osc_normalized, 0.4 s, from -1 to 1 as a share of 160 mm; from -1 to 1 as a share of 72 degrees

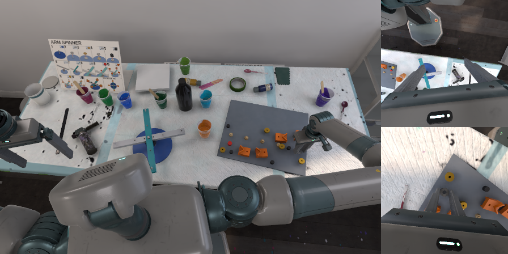R 338 -669 38, 0 0 -100, 3 100 0, 29. L 302 275 485, 0 0 -100, 0 100 0, 128. Base. Camera -55 -139 1098, 51 -3 -86, -18 -98 -7

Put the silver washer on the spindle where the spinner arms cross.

[0.002, 0.001, 0.005, 0.000, 0.000, 0.000, 0.60, 0.000, 0.000, 0.000, 0.000, 0.000, 0.000, -1.00, 0.000, 0.000, 0.000]
